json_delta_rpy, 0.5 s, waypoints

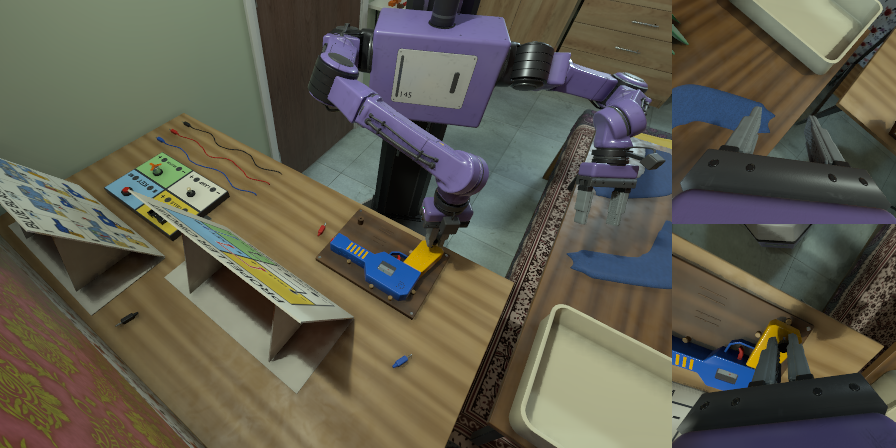R 526 58 74, 0 0 -100, -23 97 0, 15. L 441 402 135, 61 9 -79, 15 -99 0, 61. Base. Camera 1034 -81 707, -62 -12 -78, -20 98 1

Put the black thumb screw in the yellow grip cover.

{"right": {"position": {"x": -0.3, "y": -0.1, "z": -15.2}, "rotation": {"roll": 0.0, "pitch": -0.1, "yaw": 0.0}, "grip": 0.00}, "left": {"position": {"x": -0.1, "y": -0.1, "z": 0.0}}, "base": {"forward": -0.2, "left": 0.0, "turn_left": 0.0}}
